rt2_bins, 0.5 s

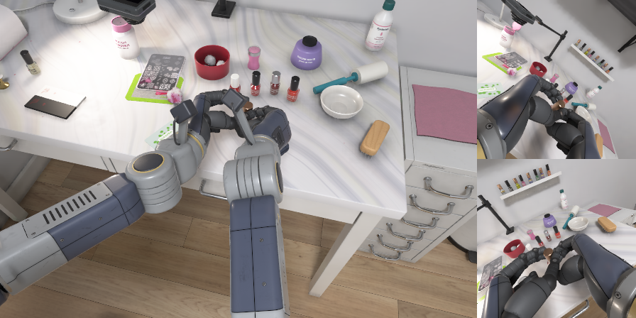R 604 -283 102, 54 59 -60, 73 -68 0, 17, tips 15 30 124, 24 62 126, 6 62 125, -10 43 56, -22 42 51. L 604 -276 138, 62 -73 -29, -76 -65 0, 15, tips 15 -30 124, 23 -60 126, 7 -60 125, -10 -43 56, -22 -41 51. Camera 168 -367 585, 58 13 -81, 24 -97 1

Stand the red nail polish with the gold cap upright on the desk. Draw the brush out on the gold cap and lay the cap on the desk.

0 128 128 128 128 128 128 249 128 128 128 128 128 128 128 128 128 128 128 128 128 128 128 129 129 128 128 128 128 254 128 128 128 128 128 128 128 128 128 128 128 128 128 128 128
